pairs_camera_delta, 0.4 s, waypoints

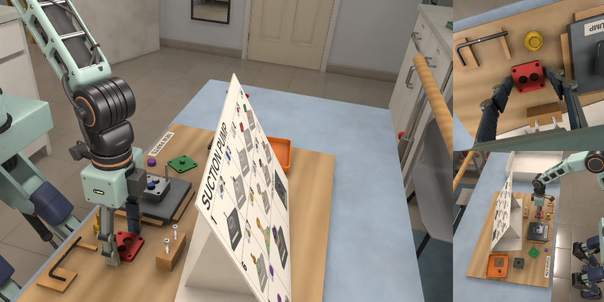R -192 165 701, -5 83 55, 27 -52 81, 72. Base. Camera 569, 6 -84 -54

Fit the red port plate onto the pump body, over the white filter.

position x=+0 y=+0 z=+0 grip=-25
